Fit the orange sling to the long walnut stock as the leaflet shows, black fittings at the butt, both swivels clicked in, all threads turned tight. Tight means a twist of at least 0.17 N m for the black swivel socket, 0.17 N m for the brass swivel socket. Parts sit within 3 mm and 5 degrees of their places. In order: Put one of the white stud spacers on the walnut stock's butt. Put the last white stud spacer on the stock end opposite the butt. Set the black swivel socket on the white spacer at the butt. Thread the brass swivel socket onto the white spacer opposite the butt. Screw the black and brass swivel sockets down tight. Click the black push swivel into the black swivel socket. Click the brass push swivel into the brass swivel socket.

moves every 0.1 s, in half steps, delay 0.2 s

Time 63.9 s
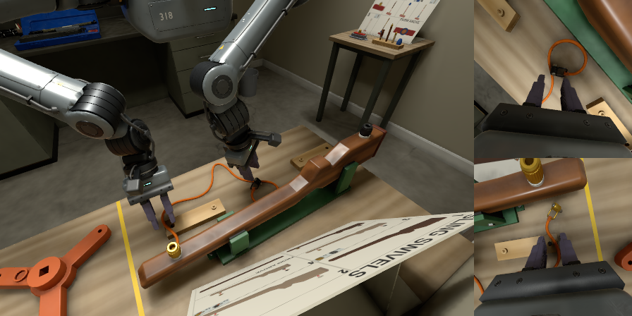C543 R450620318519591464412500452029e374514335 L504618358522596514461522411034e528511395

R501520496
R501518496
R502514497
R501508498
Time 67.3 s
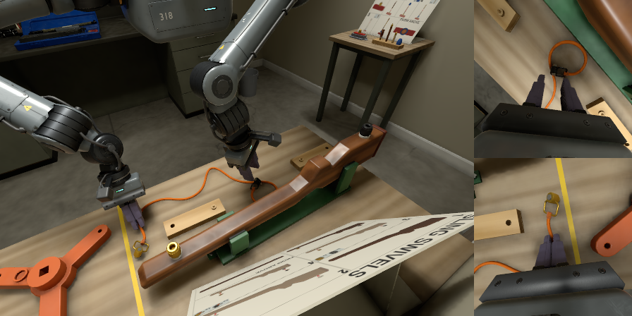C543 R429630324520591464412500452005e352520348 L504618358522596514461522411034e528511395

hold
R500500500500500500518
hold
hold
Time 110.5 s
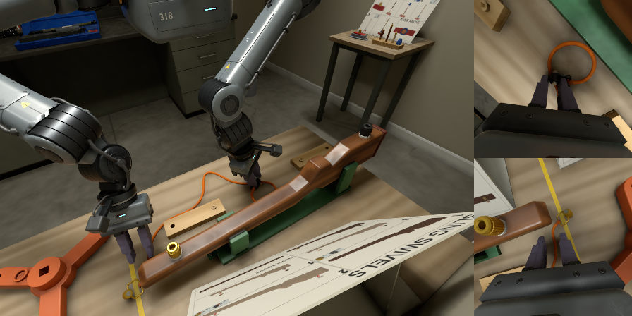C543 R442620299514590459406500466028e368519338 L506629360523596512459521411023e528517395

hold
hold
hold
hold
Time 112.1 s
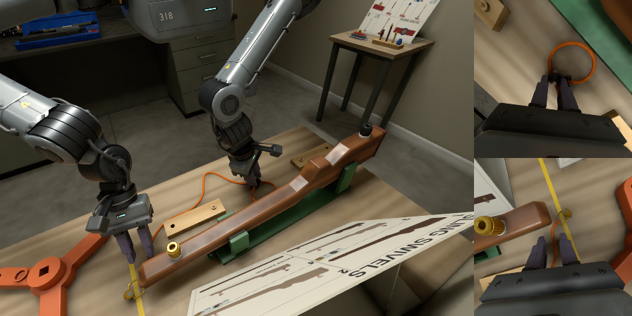C543 R442620299514590459406500466028e368519338 L506629360523596512459521411023e528517395

hold
hold
hold
L500500500500500500477
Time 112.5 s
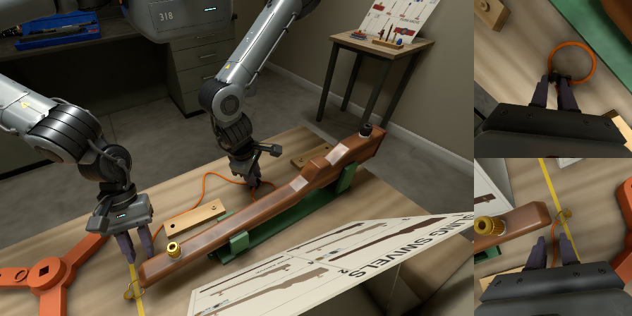C543 R442620299514590459406500466028e368519338 L506629360523596512459521411023e528517395

hold
hold
hold
hold
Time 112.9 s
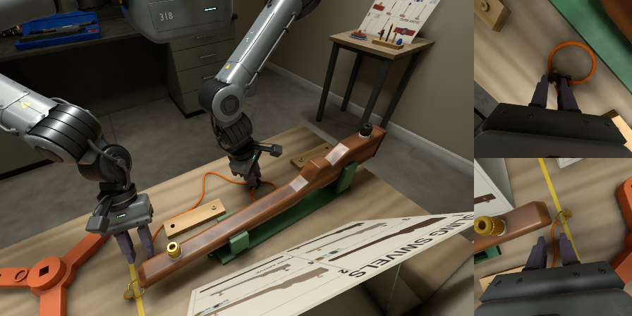C543 R442620299514590459406500466028e368519338 L506629360523596512459521411016e528517395

hold
hold
hold
hold
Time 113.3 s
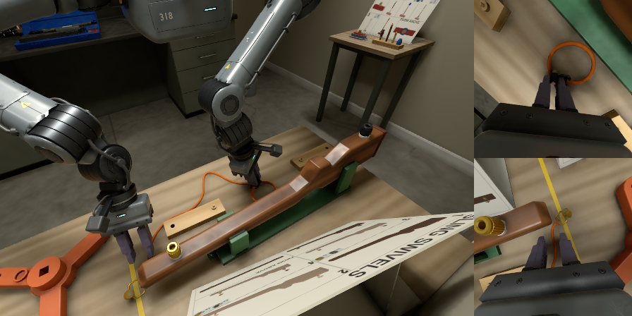C543 R442620299514590459406500466028e368519338 L506629360523596512459521411015e528517395

hold
hold
hold
hold
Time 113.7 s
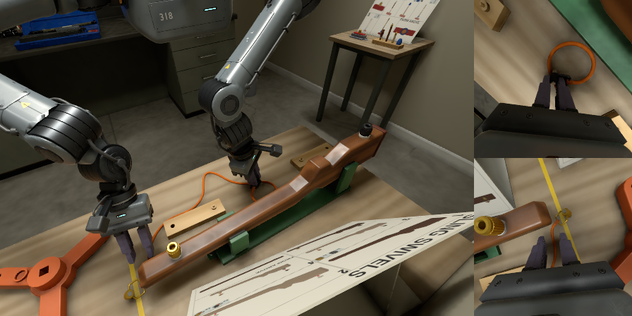C543 R442620299514590459406500466028e368519338 L506629360523596512459521411015e528517395

hold
hold
hold
hold
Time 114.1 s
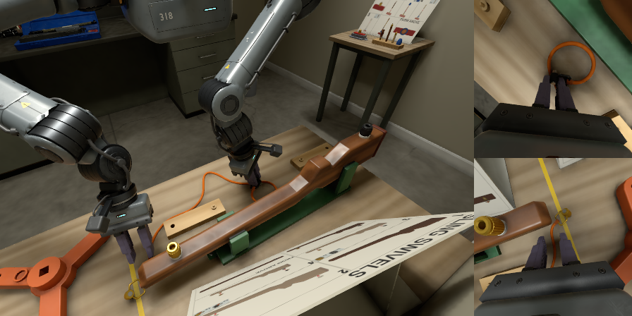C543 R442620299514590459406500466028e368519338 L506629360523596512459521411015e528517395

hold
hold
hold
hold
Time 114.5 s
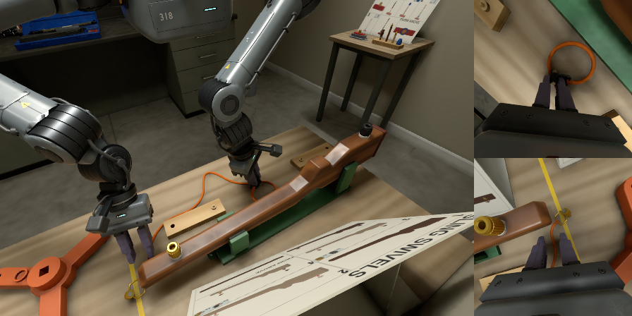C543 R442620299514590459406500466028e368519338 L506629360523596512459521411015e528517395

hold
hold
hold
hold
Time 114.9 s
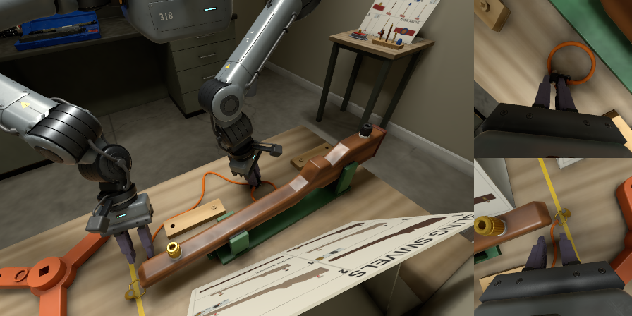C543 R442620299514590459406500466028e368519338 L506629360523596512459521411015e528517395

hold
hold
hold
hold
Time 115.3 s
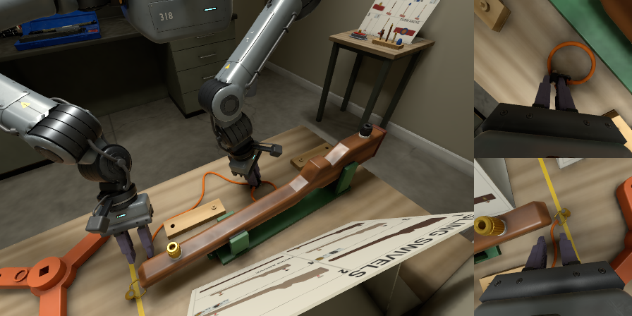C543 R442620299514590459406500466028e368519338 L506629360523596512459521411015e528517395

hold
hold
hold
hold
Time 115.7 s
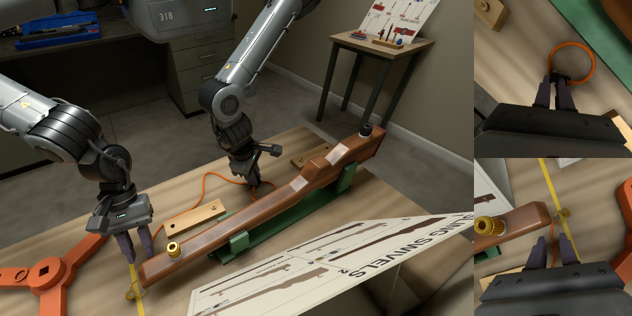C543 R442620299514590459406500466028e368519338 L506629360523596512459521411015e528517395

L500486500500502500500
L501472498503504500500
L508458499507518501500
L522446502512534501500
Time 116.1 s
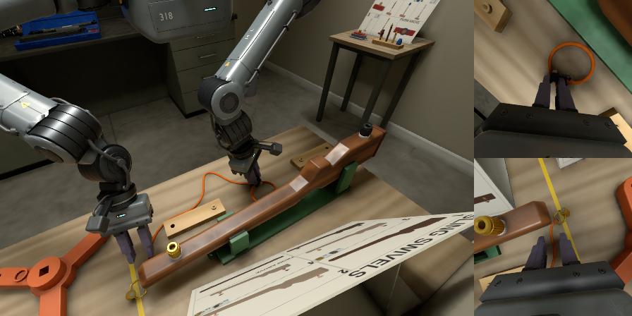C543 R442620299514590459406500466028e368519338 L506627360524596512458521412015e529517395

L546440506514544501500
L566438506519552502500
L575438505520554503500e529428515
L575436505520554503500e525430517
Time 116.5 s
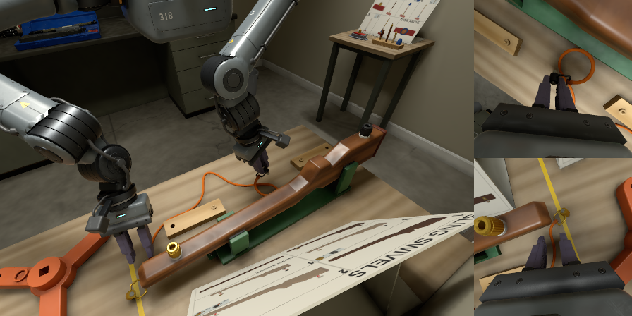C543 R442620299514590459406500466028e368519338 L513615360526595514435528429015e532507396

L575436508520556503500
L575438508522556504500
L576438506523554503500
L576436506523554503500
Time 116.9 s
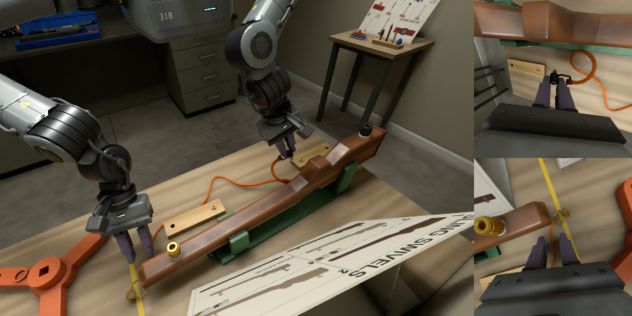C543 R442620299514590459406500466028e368519338 L530600362530594517412534468015e539492400

L576436506523554506500
L575436505523554506500
L575436505525554504500
L573438507526554505500e510464523
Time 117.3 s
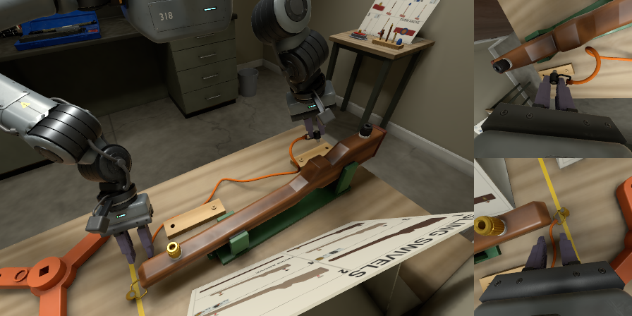C543 R442620299514590459406500466028e368519338 L549584364535592520407531519015e543476407

L576442506528554507500
L581448507528554507500
L583472507529556508500e511492511
L582498508529554508500e529518505
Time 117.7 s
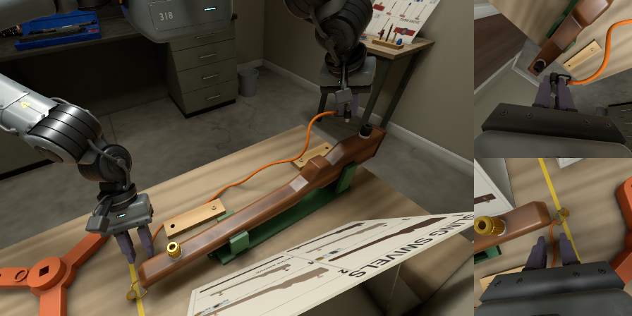C543 R442620299514590459406500466028e368519338 L564573365539589523420521556015e544470411

L568516507525544507500e531532499
L548522504518532504500e525532497
L524516501509518502500
L507504501
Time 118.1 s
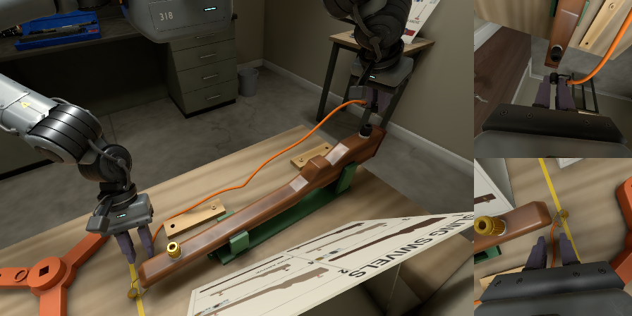C543 R442620299514590459406500466028e368519338 L581574367542587526446501584015e550474413

hold
L500500500
hold
hold
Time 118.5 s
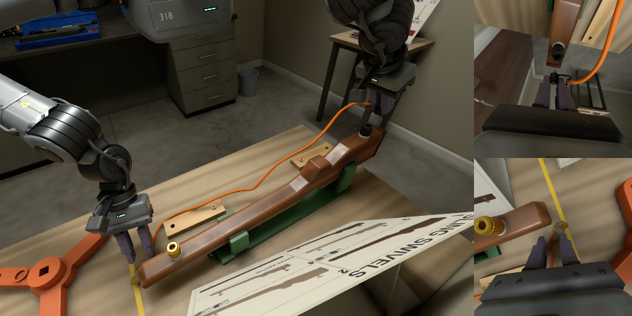C543 R442620299514590459406500466028e368519338 L582574367543587525449500586015e551474413

hold
hold
hold
hold
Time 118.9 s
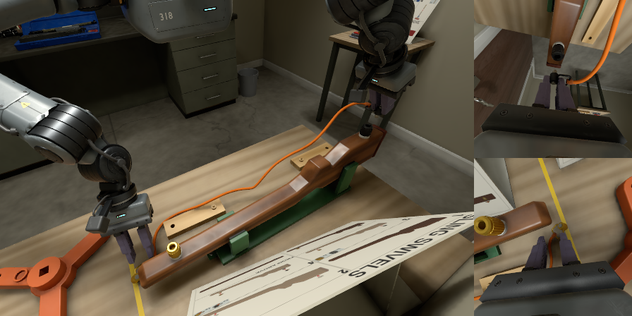C543 R442620299514590459406500466028e368519338 L582574367543587525449500586015e551474413

hold
hold
hold
hold
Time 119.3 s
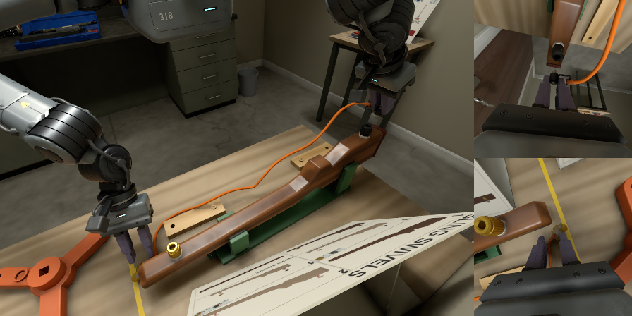C543 R442620299514590459406500466028e368519338 L582574367543587525449500586015e551474413

hold
hold
hold
hold
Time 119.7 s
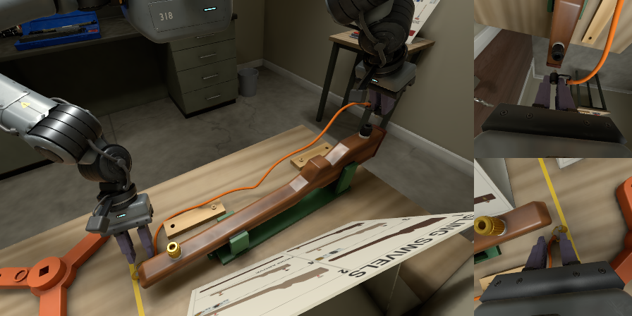C543 R442620299514590459406500466028e368519338 L582574367543587525449500586015e551474413

hold
hold
hold
hold
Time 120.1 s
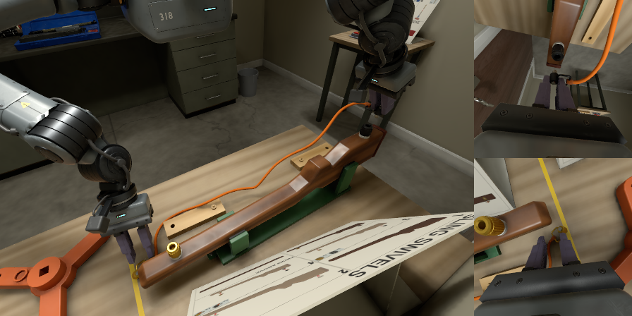C543 R442620299514590459406500466028e368519338 L582574367543587525449500586015e551474413

hold
hold
hold
hold
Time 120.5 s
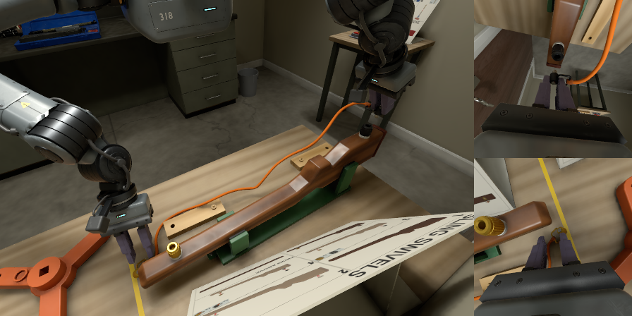C543 R442620299514590459406500466028e368519338 L582574367543587525449500586015e551474413

hold
hold
hold
hold
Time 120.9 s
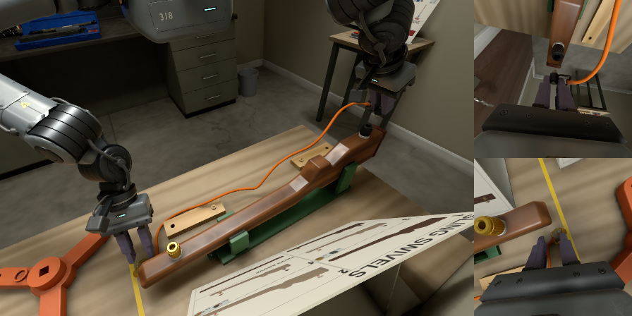C543 R442620299514590459406500466028e368519338 L582574367543587525449500586015e551474413

hold
hold
hold
hold
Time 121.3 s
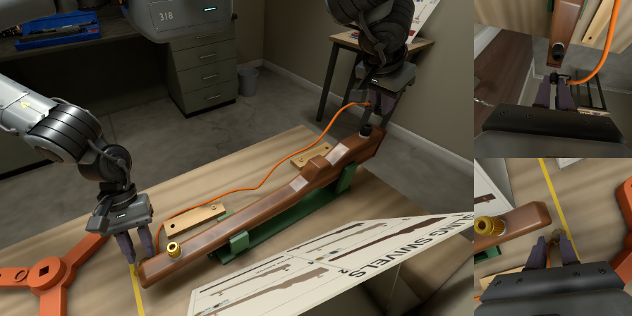C543 R442620299514590459406500466028e368519338 L582574367543587525449500586015e551474413

hold
hold
hold
hold
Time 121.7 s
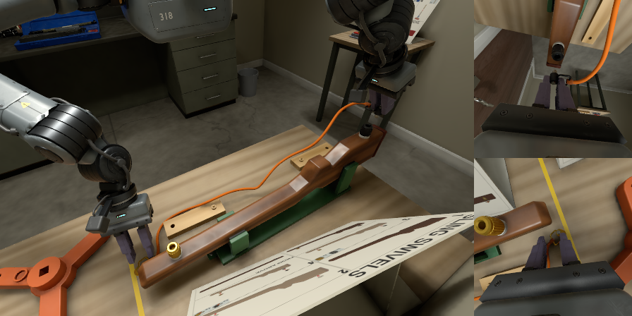C543 R442620299514590459406500466028e368519338 L582574367543587525449500586015e551474413

hold
hold
hold
hold
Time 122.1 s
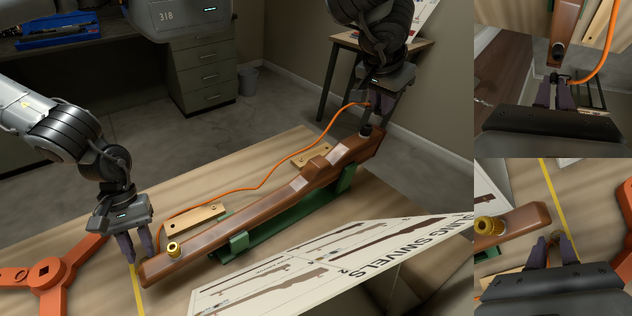C543 R442620299514590459406500466028e368519338 L582574367543587525449500586015e551474413

hold
hold
hold
hold
